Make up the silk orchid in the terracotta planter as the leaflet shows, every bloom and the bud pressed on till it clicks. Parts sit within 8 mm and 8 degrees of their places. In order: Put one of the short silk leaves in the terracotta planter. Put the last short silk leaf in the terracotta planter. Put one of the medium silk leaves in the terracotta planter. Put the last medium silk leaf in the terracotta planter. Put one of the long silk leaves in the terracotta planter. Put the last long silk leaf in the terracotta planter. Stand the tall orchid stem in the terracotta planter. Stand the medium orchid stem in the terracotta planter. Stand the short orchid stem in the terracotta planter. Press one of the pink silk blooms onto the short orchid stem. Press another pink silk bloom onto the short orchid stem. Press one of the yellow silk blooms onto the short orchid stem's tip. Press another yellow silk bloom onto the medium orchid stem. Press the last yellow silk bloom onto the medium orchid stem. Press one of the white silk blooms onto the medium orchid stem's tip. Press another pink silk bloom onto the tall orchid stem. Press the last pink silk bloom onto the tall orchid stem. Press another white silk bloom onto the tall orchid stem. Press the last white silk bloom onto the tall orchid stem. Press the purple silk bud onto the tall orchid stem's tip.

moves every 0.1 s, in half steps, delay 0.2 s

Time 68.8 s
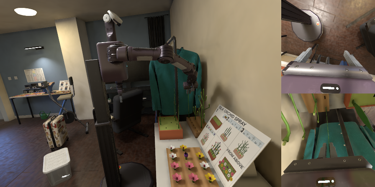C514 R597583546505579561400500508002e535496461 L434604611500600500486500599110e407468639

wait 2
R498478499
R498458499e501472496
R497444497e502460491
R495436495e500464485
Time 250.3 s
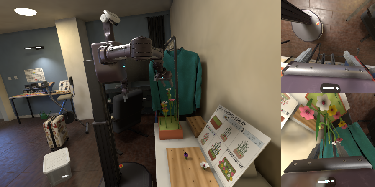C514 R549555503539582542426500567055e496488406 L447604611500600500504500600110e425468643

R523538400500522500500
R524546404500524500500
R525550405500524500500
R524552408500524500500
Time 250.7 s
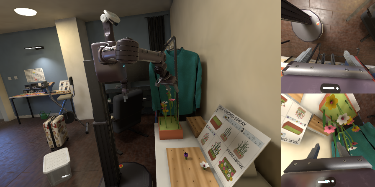C514 R554565481546582535439500579058e482491397 L447604611500600500504500600110e425468643

R523554409500524500500
R521558410500522500500
R518562413500522500500e478506491
R510568420499522498500e485510496
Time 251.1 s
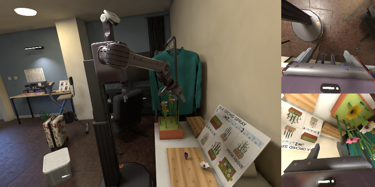C514 R559576463550582528452500588058e474495393 L447604611500600500504500600110e425468643

R505572422499522498500e488514497
R503576423500522500500e496514500
R504576425500522500500
R502576426499522498500
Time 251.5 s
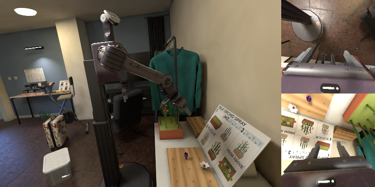C514 R562594443554582518470500595058e471497393 L447604611500600500504500600110e425468643

R502578426499522498500
R503576428500522500500
R501578428500522500500
R501578428500522500500
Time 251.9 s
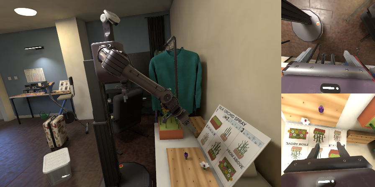C514 R563610429557582509484500599058e473503394 L447604611500600500504500600110e425468643

R501578428500522500500
R503574432499522498500e527540524
R503570438499520498500
R505556451500514500500
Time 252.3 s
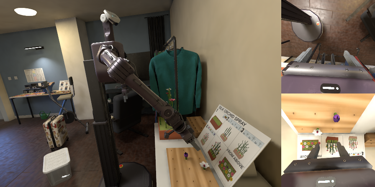C514 R563628413557582499501500600058e478511399 L447604611500600500504500600110e425468643

R503544465500510500500
R506528479
R506518495500502500500
R504508500
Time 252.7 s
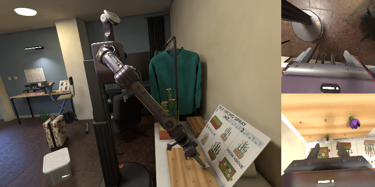C514 R565638404557582495509500600058e481519404 L448604611500600500504500600110e425468643

hold
hold
hold
hold
hold
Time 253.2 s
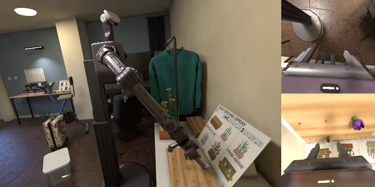C514 R566640404557582495509500600058e482520405 L447604611500600500504500600110e425468643

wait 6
R501498502
hold
hold
hold
R504510500
R511520499
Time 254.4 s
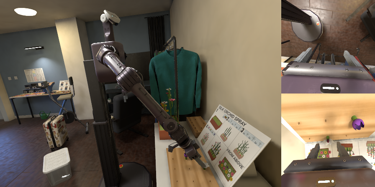C514 R566639404557582495509500600058e482520405 L447604611500600500504500600110e425468643

R516524501
R520524499
R515520499
R509512500
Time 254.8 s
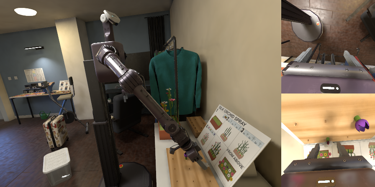C514 R569644404557582495509500600058e486526411 L447604611500600500504500600110e425468643

hold
hold
R497498499500500500460
R498498501500500500460
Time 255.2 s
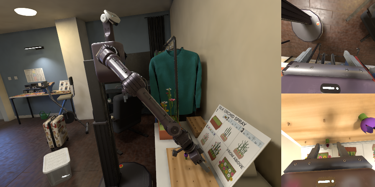C514 R571647404557582495509500600058e487528414 L447604611500600500504500600110e425468643

R498498501500500500460
hold
R498498501500500500460
R498500501500500500490
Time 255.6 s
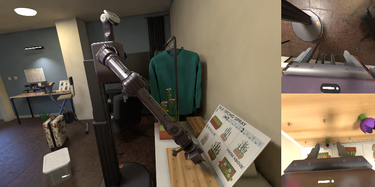C514 R571647404557582495509500600047e487528414 L447604611500600500504500600110e425468643

R497500499500500500490
R497498499500500500490
hold
hold
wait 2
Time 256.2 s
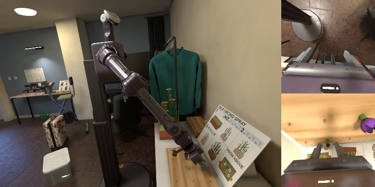C514 R571647404557582495509500600047e487528414 L447604611500600500504500600110e425468643

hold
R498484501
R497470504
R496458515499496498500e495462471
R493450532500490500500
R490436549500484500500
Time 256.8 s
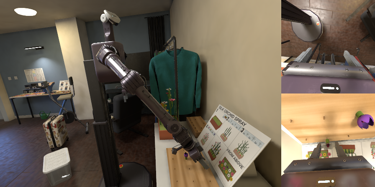C514 R571641406557582495508500600047e485523409 L447604611500600500504500600110e425468643

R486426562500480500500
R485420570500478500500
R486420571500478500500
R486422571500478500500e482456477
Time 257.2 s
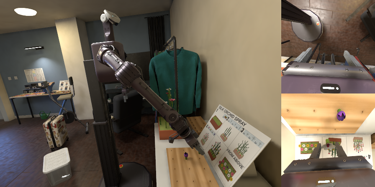C514 R568626418557582503494501600048e481511400 L447604611500600500504500600110e425468643

R484424572500478500500e484458481
R484424572503478501500e483464484
R483426575503476501500
R483426575500476500500
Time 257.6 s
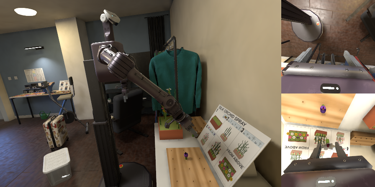C514 R564606437556582514475500597047e476502395 L448604611500600500504500600110e425468643

R483426575500476500500
R485424574500478500500
R484424572500478500500
R484424572500478500500
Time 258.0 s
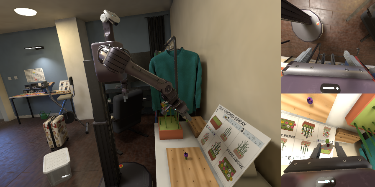C514 R561592451553582523460500592047e473497394 L447604611500600500504500600110e425468643

R484422572500478500500e515476504
R483422570501478502500
R483424570501478502500
R482428573500478500500
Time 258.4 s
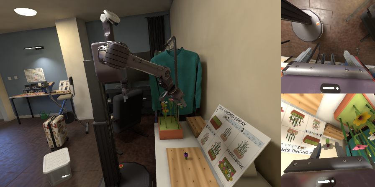C514 R558575467548582531445500584047e475493394 L447604611500600500504500600110e425468643

R482428578500476500500
R482434582500474500500
R479446586500474500500
R479472581500476500500e551486531
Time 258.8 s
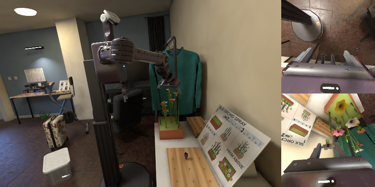C514 R554558487541582540429500570047e483489397 L447604611500600500504500600110e425468643

R480498574500476500500e549492532
R485520561502480499500
R489534541502488499500
R492532520502494499500
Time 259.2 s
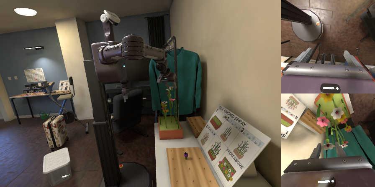C514 R551558501534582546419501559047e493488404 L448604611500600500504500600110e425468643

R495524503
R496512497
hold
hold
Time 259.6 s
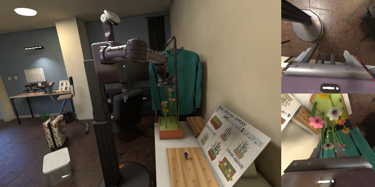C514 R550563504533582547418500557047e495491405 L447604611500600500504500600110e425468643

hold
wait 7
R498502501
R498504501
R498504501
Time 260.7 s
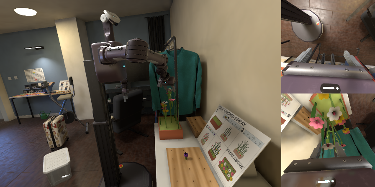C514 R550563504533582547418500557047e495491405 L447604611500600500504500600110e425468643

R497502499
R497502499
R496504497
R496506497
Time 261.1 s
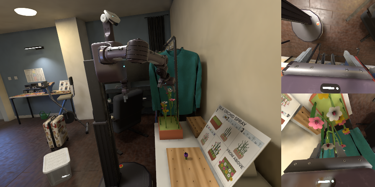C514 R550564504533582547418500557047e495491406 L448604611500600500504500600110e425468643

R497506499
R497504499
R497504499
hold
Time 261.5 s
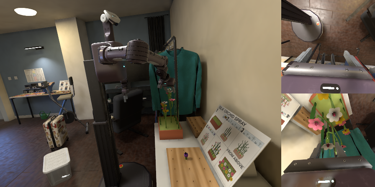C514 R550566505533582547418500557047e495492406 L447604611500600500504500600110e425468643

hold
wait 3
R498498496
hold
hold
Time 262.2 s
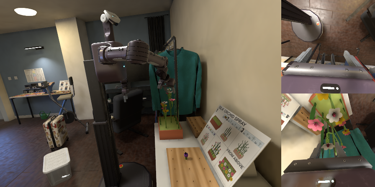C514 R550566504533582547418500557047e495492406 L447604611500600500504500600110e425468643

hold
R497506493500500504500
R497514488501500506500
R497516488503500505500
R496520487500500504500
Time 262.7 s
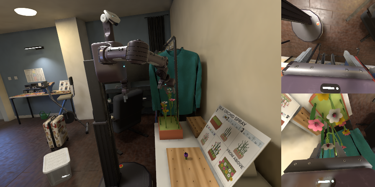C514 R550567504531582547418499557047e495493405 L447604611500600500504500600110e425468643

R495524489499500503500
R496526491
R495526494
R496524495
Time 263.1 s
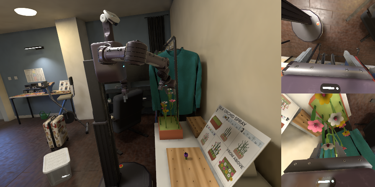C514 R550568502530582549418497557047e493493404 L447604611500600500504500600110e425468643

R496514502
R496504506
R496496506
R495490504e507490505
